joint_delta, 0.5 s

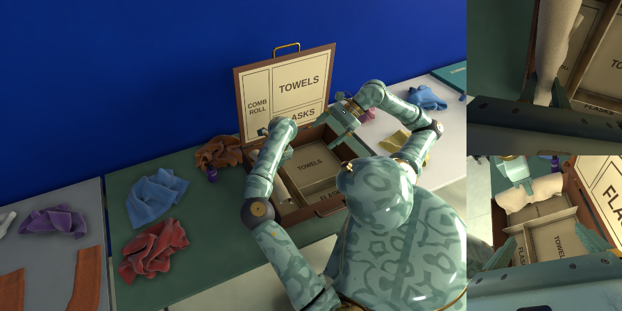R joints 132 107 -77 134 -82 91 -43, 386 -329 220, 46 55 -70, 76 -65 0, 110. L joints 118 -19 -81 62 139 -133 95, 498 -141 132, 8 11 -99, -56 -82 -13, 27. Torso joints 156. Base. Camera 252 423 924, 39 -53 -75, -84 -55 -5

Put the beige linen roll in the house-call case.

L473506492515467518494495 B500500500
